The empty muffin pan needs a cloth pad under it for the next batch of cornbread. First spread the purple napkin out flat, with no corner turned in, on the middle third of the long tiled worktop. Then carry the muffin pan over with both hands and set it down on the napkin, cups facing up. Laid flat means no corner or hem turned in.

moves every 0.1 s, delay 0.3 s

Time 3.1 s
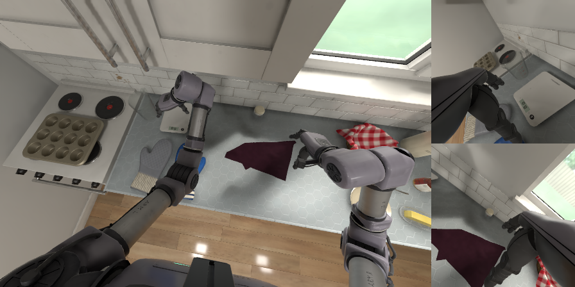C569 R577629292500600500515500599096t515488623i526605624m505606625r484606622l460602603e613629217 L456644346500600503599500483096t515512623i526395624m505394625r484394622l460398603e476630267

hold
B497496498
B489487492
B479476485
B470465479
B464459475
B463458475
B465461476
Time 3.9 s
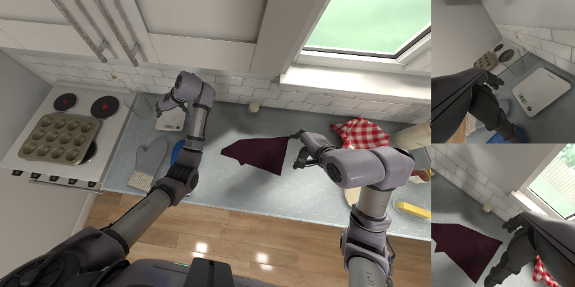C569 R577629292500600500515500599096t515488623i526605624m505606625r484606622l460602603e611630220 L456643346500600503599500483096t515512623i526395624m505394625r484394622l460398603e473630269

B472469481
B481479487
hold
hold
hold
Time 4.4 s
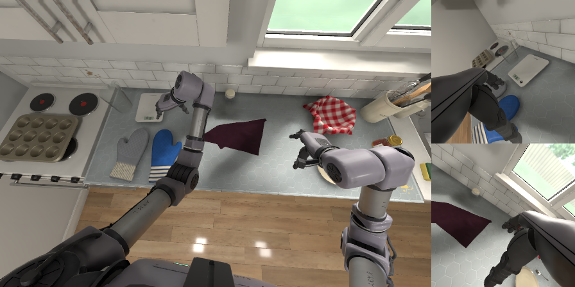C569 R578629292500600500515500599096t515488623i526605624m505606625r484606622l460602603e612629219 L456644346500600502599500483096t515512623i526395624m505394625r484394622l460398603e474630268

hold
hold
hold
hold
R499500500500500501500
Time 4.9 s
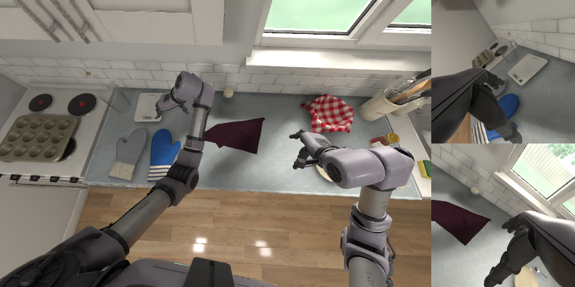C569 R577629292500600500515500599096t515488623i526605624m505606625r484606622l460602603e613629217 L456644346500600503599500483096t515512623i526395624m505394625r484394622l460398603e476630267

R496501500500500503500
R491502500501501506500
R486503500501502510500
R481504500501502514500
R478503500501502517500
R474502499500504521500
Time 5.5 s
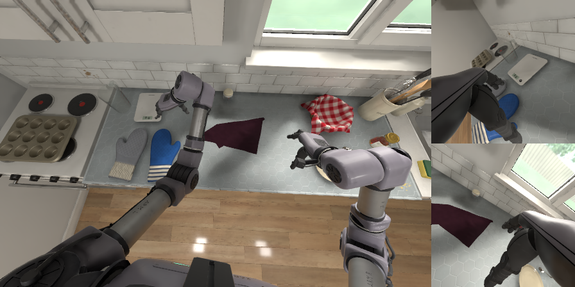C569 R574629292493600501516500599096t515488623i526605624m505606625r484606622l460602603e613630217 L456644346500600503599500483096t515512623i526395624m505394625r484394622l460398603e476630267

R470500498499505526500
R466498496498506530500
R465494495496508534500
R465489495493510538500
R468484496490511542500
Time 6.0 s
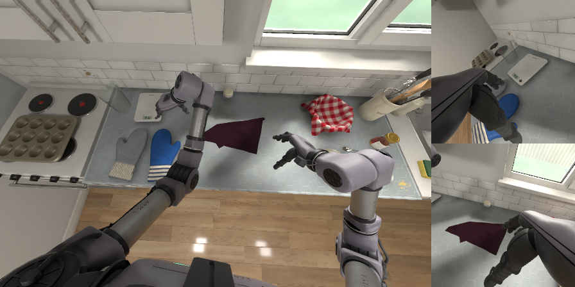C569 R557630291451587502522510597096t515488623i526605624m505606625r484606622l460602603e610634211 L456644346500600503599500483096t515512623i526395624m505394625r484394622l460398603e476630267

R471478496487513546500
R478474497484514549500
R487471500480515552500
R498469504475517556500
R510471508471517558500
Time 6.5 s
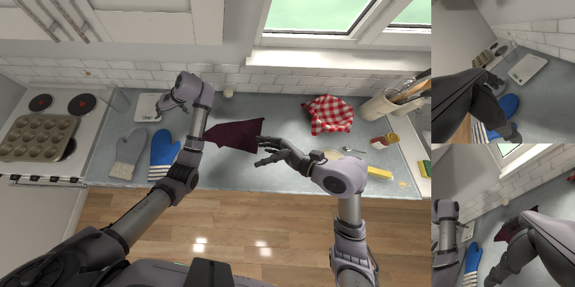C569 R540619289407536505522543587096t515488623i526605624m505606625r484606622l460602603e607637205 L456644346500600503599500483096t515512623i526395624m505394625r484394622l460398603e476630267

R522477512469517560500
R535485516466517563500
R547497518463518565500
R557512518462518567500
R564529515462518570500
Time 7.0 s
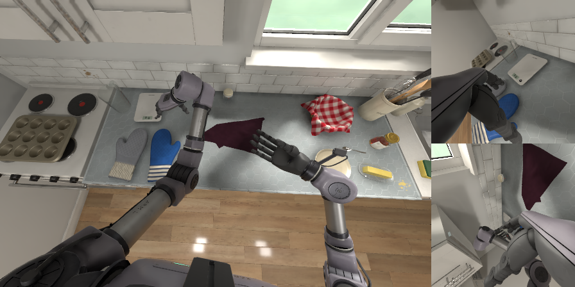C569 R548601296432443547464581546096t515488623i526605624m505606625r484606622l460602603e601642190 L456644346500600503599500483096t515512623i526395624m505394625r484394622l460398603e476630267

R565547510463519570500
R565564502464520571500
R563578493465523574500
R557586483468527576500
R544580480474530574500
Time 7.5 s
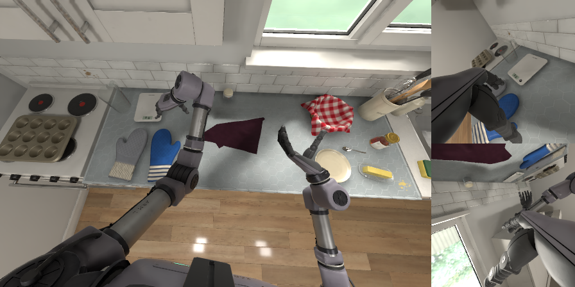C569 R584620305526472592406512531096t515488623i526605624m505606625r484606622l460602603e594642174 L456644346501600503599500483096t515512623i526395624m505394625r484394622l460398603e476630267

R525561487482529567500
R505536501490524558500
R486514516495517551500
R468500526497510546500
R457494530497502538500
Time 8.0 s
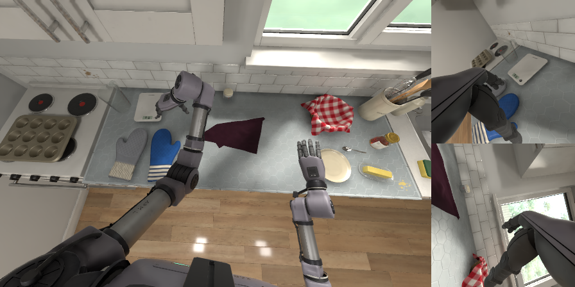C569 R604659298539564566470441575096t515488623i526605624m505606625r484606622l460602603e581646169 L456644346500600503599500483096t515512623i526395624m505394625r484394622l460398603e476630267

R453497528496494530500
R456505522494488518500
R462513517493483508500
R469520512494481500500
R477522508495481496500
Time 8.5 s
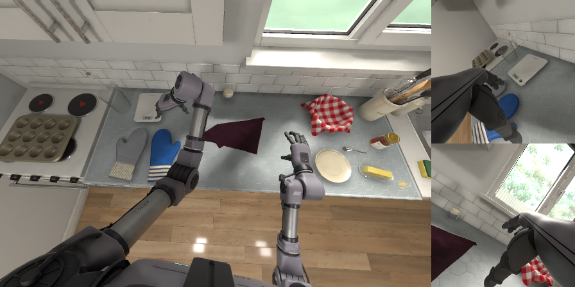C569 R581661311491582557509444582096t515488623i526605624m505606625r484606622l460602603e563654188 L456644346500600503599500483096t515512623i526395624m505394625r484394622l460398603e476630267

R482523504496481494500
R487520502498483493500
R490518501500484494500
R491515500501487495500
R493512500501489496500
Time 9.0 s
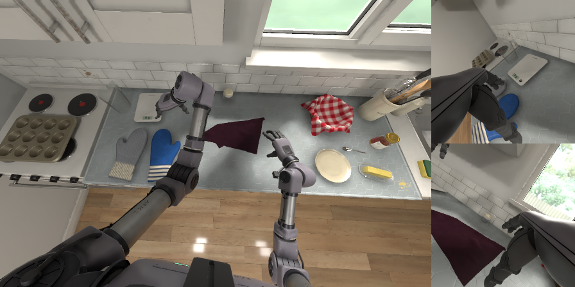C569 R567671314479587545480451585096t515488623i526605624m505606625r484606622l460602603e564655195 L456644346500600503599500483096t515512623i526395624m505394625r484394622l460398603e476630267

R493509500501490497500
R496506500501492498500
R497505499501494498500
R498503499
R499501500500498500500
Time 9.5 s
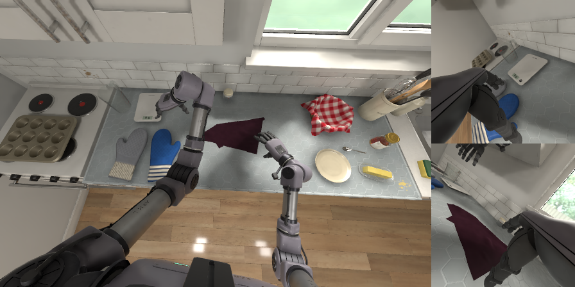C569 R562678314476588542458452577096t515488623i526605624m505606625r484606622l460602603e568654199 L456644346500600503599500483096t515512623i526395624m505394625r484394622l460398603e476630267

R499500501500499500500
hold
R500500500
hold
Rt500503501i500497501m500496500r500497500l501498501 L501505500499505498500t500497501i500503501m500503500r500504500l501502501
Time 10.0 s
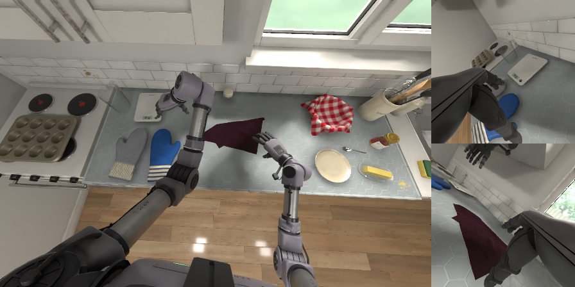C569 R562679314475588541454452575096t515488623i526605624m505606625r484606622l460602603e568654199 L456644346500600503599500483096t515512623i526395624m505394625r484394622l460398603e476630267

R500498500t500507501i499493501m500493500r501493500l501495503 L501515501496513496500t500494501i499507501m500507500r501507500l501505503
R500497499t500509501i499491501m500491500r501491500l501493503 L501525502493521493500t500491501i499509501m500510500r501509500l501507503
R500496500t500510500i499491500m500490500r501490500l501494503 L503532503492528491500t500490500i499509500m500511500r501510500l501506503
R499496500t500510500i499491500m500489500r501490500l501494503 L504533502492531490500t500490500i499509500m500510500r501510500l501506503
R499496500t500510500i499490500m500489500r501489500l501494503 L505534501493533489500t500489500i499510500m500510500r501510500l501506503
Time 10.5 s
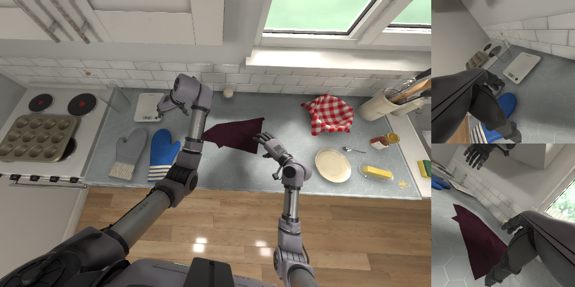C569 R562678314475588541455452575088t515495624i525598626m505599625r485599622l461597606e568654199 L456650346506600496594493466089t515505624i525402626m505401625r485401622l461403606e473633265

R499497500t500511500i499490500m500489500r501489500l502492502 L506532500495534490500t500489500i499510500m500510500r501510500l502508502
R500497500t500511500i499490500m500490500r501490500l502491501 L507529499498535490500t500489500i499510500m500511500r501511500l502509501
R501497500t500511500i499490500m500490500r501490500l502492500 L508524498500535490500t500489500i499510500m500511500r501511500l502508500
R500497500t500504500i500498500m500499500r500495500l501493499 L508517497502534490500t500496500i500501500m500501500r500505500l501507499
Rt501519497i499491498m500495499r500495500l501494499 L509511496504534490500t501482497i499509498m500505499r500504500l501506499
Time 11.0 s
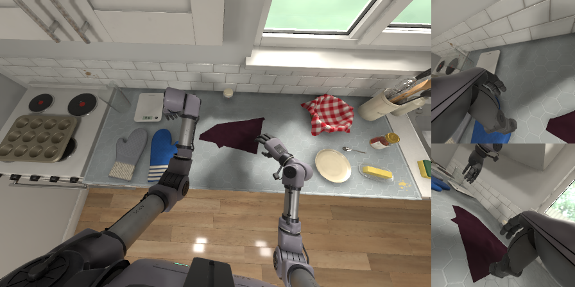C569 R562677314475588541455452575059t515510624i524584626m505583625r486584622l464585610e568654199 L459665346515596479560474425059t515490624i524416626m505416625r486416622l464415610e467638261

R500499500t500499500i500497500m500497500r500498500l500501500 L510507495507534490500t500501500i500504500m500503500l500499500
Rt499499500i500498500m500496500r500498500l500499500 L510505494509534490500t500501500l500500499
Rt499495501l500498500 L510506493511532490500t499505501l500502500
R500501500 L511506492514531490500
R500502500 L512504491517530490500
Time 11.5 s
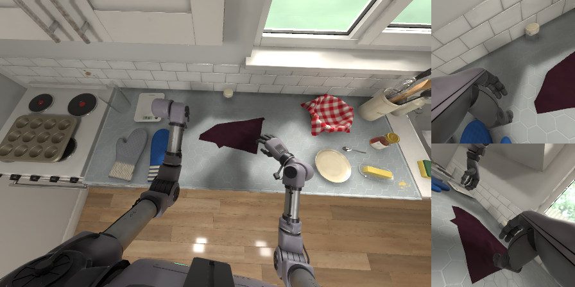C569 R562676314475588541455452575037t516522624i523574625m505575625r487575622l465578610e569654199 L464673344517595475498475403037t516478624i523427625m505425625r487425622l465422610e457644256

R500503500 L512502491519529490500
R500504500500501500500 L511500491521527490500
R500504500 L511501490523526490500
R500505500 L511506489525523489500
R500505500 L510510490524519490500
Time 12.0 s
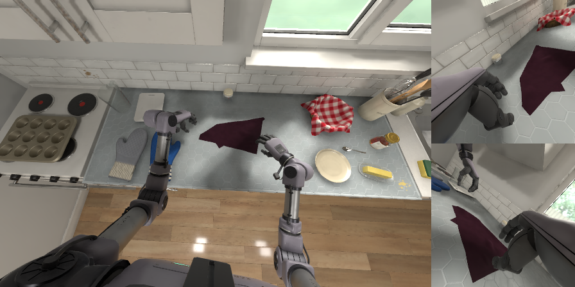C569 R562676314475588541455452575039t515520624i523574625m505574625r487574622l466575609e569654199 L470675340522597493444507417040t515481624i523426626m505426625r487425622l466425609e445648248

R500505500 L508512491521516491500
R500503500 L505509494515510493500
L502505498507504496500
hold
R500500500
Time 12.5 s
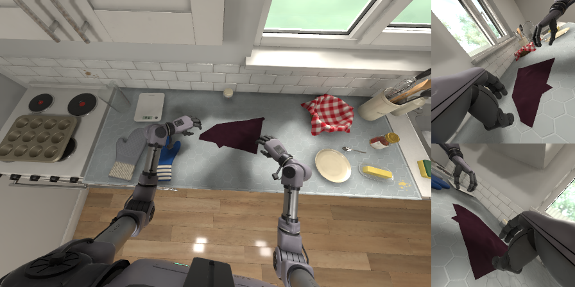C569 R562679314475588541455452575039t515520624i523574625m505574625r487574622l466575609e568654199 L476679337541589523424546455040t515481624i523426626m505426625r487425622l466425609e432651237

L500499500500500500500
hold
R500501501499500500500 L501501500500500501500
R498505503495498497500 L505506501497502505500
R496510505491497494500 L510511502495503510500
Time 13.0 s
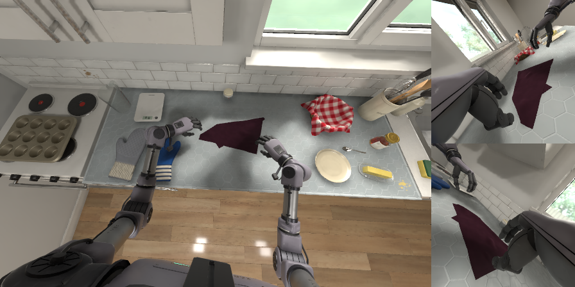C569 R562679314476588541455452575039t515520624i523574625m505574625r487574622l466575609e568654199 L477679336542588524424548457040t515481624i523426626m505426625r487425622l466425609e431651237

R495514509488496492500 L513514504494503513500
R493517509486495490500 L515517503493503515500
R493517509485495490500 L516517503492504516500
R493517509485495490500 L516517503492504517500
R493518508487496491500 L514518502493504515500
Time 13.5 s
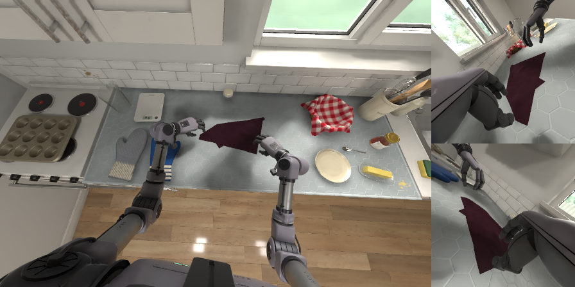C569 R560686316484596525446470579039t515520624i523574625m505574625r487574622l466575609e561654210 L481686337527595514415530457040t515481624i523426626m505426625r487425622l466425609e444650242

R493519506489497492500 L512519502494503513500
R496519503493498495500 L507518501497502508500
R499517501497499497500 L504516500499501504500
R500511500 L501511499
hold
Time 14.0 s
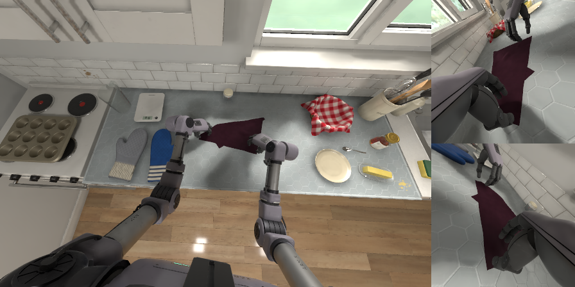C569 R557695319497600504439495579039t515520624i523574625m505574625r487574622l466575609e553651222 L487695338504600502408505460040t515481624i523426626m505426625r487425622l466425609e457647250

R500500501500500500500
hold
hold
R500502499 L500502500
R500503500 L500504500
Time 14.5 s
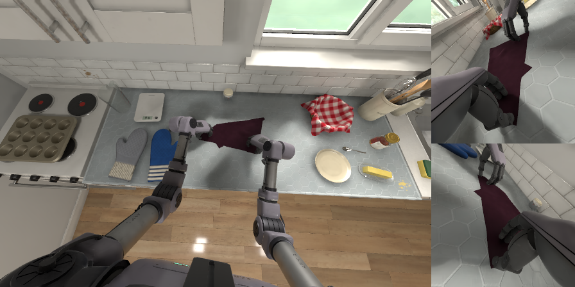C569 R557698319498600502438497579039t515520624i523574625m505574625r487574622l466575609e552651224 L487698338502600501408503461040t515481624i523426626m505426625r487425622l466425609e459646251

R500505500 L499504500
L499505499
hold
Rt500501500i500498500m500499500r500498500l500498500 Lt499499500i500503499m500502500r500502500l500502500
R499504498t500505500i500495500m500495500r500495500l501495500 L501504497t499496500i499507499m500505500r500505500l501505500
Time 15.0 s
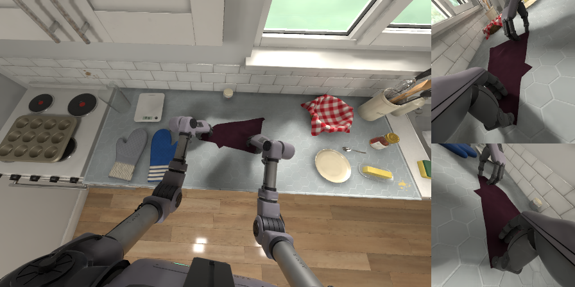C569 R557699320499600502438498579040t515519624i523574625m505574625r487574622l466575609e552651224 L487699338502600501408502461039t516480624i523426626m505426625r487425622l466425609e459646251

R497504498r500495500 L502504497i499505500m500505500r500505500
R496504499i500495500m500495500r500495500l501495500 L503504497t500496500i500504500m500505500r500505500l501505500
R496504499t500504500i500495500m500495500r500495500l501495500 L502504497t501496500i500504500m500505500r500505500l501505500
R497504499t500504500i500495500m500495500r500495500l501495500 L502504497t501496500i500505500m500505500r500505500l501505500
R496504499i500495500m500495500r500495500l501495500 L502504497t501496500m500505500r500505500l501505500
R496504499t501504500i500495500m500495500r500495500l501495500 L503504497t501496500i500504500m500505500r500505500l501505500
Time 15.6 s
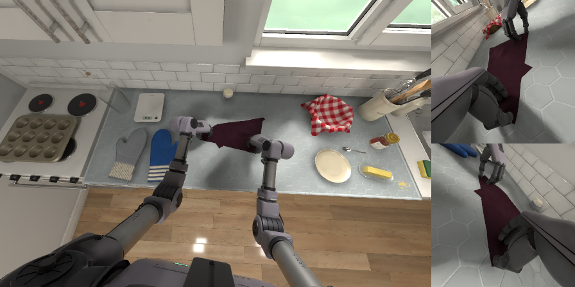C569 R556699320499600502438498579030t515522624i522568625m505568625r487568622l467569609e551651225 L488699338502600502408502461030t514478624i522433625m505432625r487432622l467431609e460646251

R496504499t501504500i500495500m500495500r500495500l501495500 L503505497i500505500m500505500r500505500l501505500
R496504499t501505500i500495500m500495500r500495500l501495500 L503504497t500496500i500505500m500505500r500505500l501505500
R496504499t501505500i500495500m500495500r500494500l501495500 L503504496i500505500m500505500r500505500l501505500
R496504499t501505500i499495500m500495500r500494500l501495500 L503505496t500496500i500505500m500505500r500505500l501505500
R496504499t501505500i499494500m500495500r501494500l501494500 L503504497t501496500i500505500m500505500r500505500l501506500
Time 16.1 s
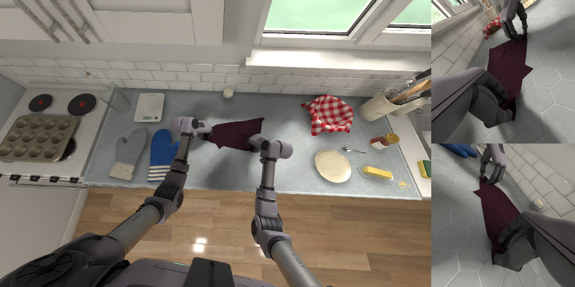C569 R555699320499600502438498579018t514527624i522560625m505560625r488560622l469561609e550650225 L489699338502600502408502461018t515473624i522440625m505440625r488440622l469439609e461646250

R496504499t501505500i499494500m500495500r501494500l501494500 L503504497t501496500i499505500m500505500r500506500l501506500
R497505498t501505500i499494499m500495500r501494500l501494500 L502505497t501496500i499505499m500505500r501506500l501506500
Rt500505500i499494498m500495500l501495500 L501505497t501496500i500506499m500504500r501506500
Rt500504500m500495500 Lt501496500m500504500
Rt500505500 Lt500496500
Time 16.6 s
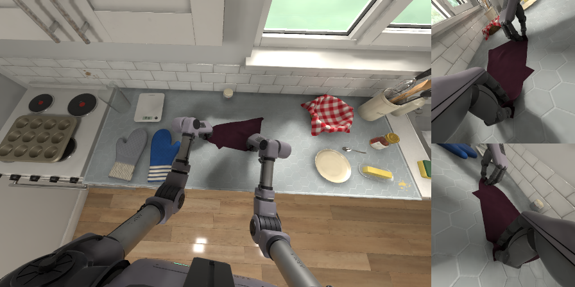C569 R554699321499600502438497579003t515534624i521552626m505552625r489551622l471552610e549650225 L491699337502600502408503461004t514468624i521448626m505449625r489448622l471448610e462646250

R499505498t501505499i500499500m500498499 Lt500495500l500501500
Rt502513496i499494498m500496498 Lt500499500i500501500m500499500
R499504498t503521492i499489495m500494496 Lt501491497i500505498m500502499
Rt503523491i499487495m500493496 Lt502483494i499510496m500505498
R499504498 Lt503478492i499512495m500507497
L499504498
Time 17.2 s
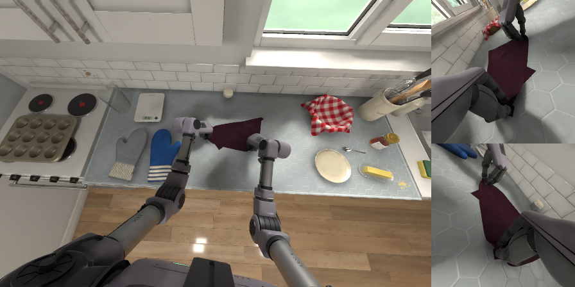C569 R553699321499600502438497579000t514537624i521550625m505548626r489547622l472548610e549650225 L491699337502600502408503461000t514465624i521451625m505452625r489453622l472452610e462646250

Lt503478492i499512495
R499502498 L499502498t503478492
R500493498 L499493498
R500481499 L499482499
R501470506502500501500 L501470505501499498500t503478492
R501464513503500503500 L501464511502499496500
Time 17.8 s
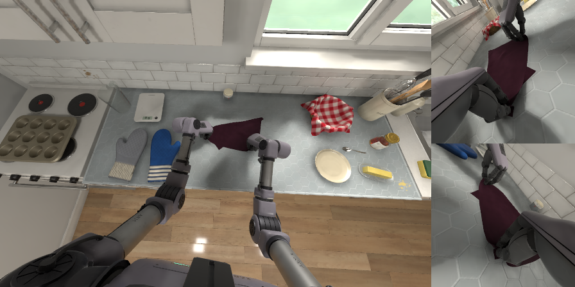C569 R553698320498600502438497579000t514537624i521549625m505548626r489547622l472548610e549650225 L491698337502600501408503461000t514464624i520452625m505453625r489453622l472452610e462646250

R503464521505500505500 L501464519503498494500
R504464529508500506500 L501465527505497491500
R506467534510501507500 L502467531505496489500
R506468536510501508500 L502468532506496489500t503478491i499513494
R506468537510501508500 L502468533506496488500
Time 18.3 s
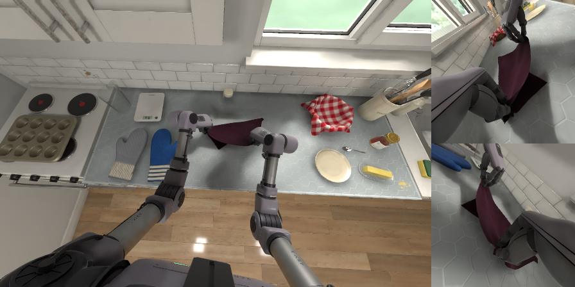C569 R554682327493599508439489578000t514537624i521549625m505548626r489547622l472548610e552648231 L492682343509599505410511459000t514464624i521452625m505453625r489453622l472452610e460644255

R505468536511501508500 L502469533506496488500
R505469536511501508500 L501468533507496488500t503478492
R506469536511500508500 L502468533507496489500
R506468537511500508500 L502469533507496489500
R505468537511501508500 L502469533507496488500
